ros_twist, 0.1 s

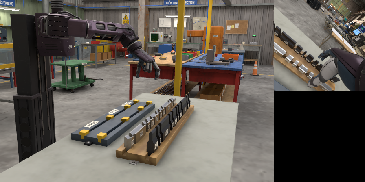R 556 -310 226, -1 1 -100, 96 -28 -1, 71, tips 13 -3 105, 20 79 106, 5 82 105, -8 34 56, -18 33 50. Base. Camera 626 -1378 404, -10 97 -22, 99 11 2

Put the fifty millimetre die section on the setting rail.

twist: {linear: {x: 0.047, y: -0.016, z: -0.160}, angular: {x: 0.00, y: 0.00, z: 0.00}}
gripper: {position: 0.053}
thumb: {thumb_x: 0.001, thumb_y: 0.043, thumb_z: 0.003}
index: {index_x: -0.001, index_y: -0.045, index_z: 0.002}
middle: {middle_x: 0.000, middle_y: -0.046, middle_z: 0.000}
ring: {ring_x: 0.000, ring_y: 0.000, ring_z: 0.000}
little: {little_x: 0.000, little_y: 0.000, little_z: 0.000}
cmd_vel: {linear: {x: 0.000, y: 0.000}, angular: {z: 0.00}}
